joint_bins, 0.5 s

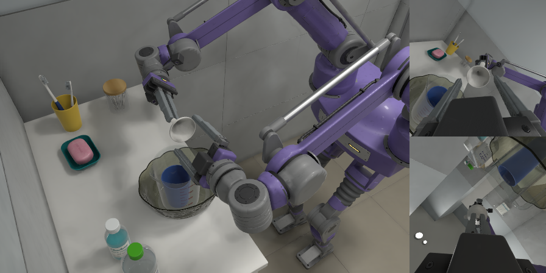R joints 12 39 110 93 92 38, 606 -67 233, 18 98 2, -71 14 -69, 9. L joints 7 40 95 78 95 -48, 607 17 250, 0 -98 -21, -63 -16 76, 76. Torso joints 283. Camera 831 492 827, -33 -59 -74, -87 49 0

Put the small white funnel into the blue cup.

128 128 128 128 128 128 0 121 126 133 129 120 130 237 128
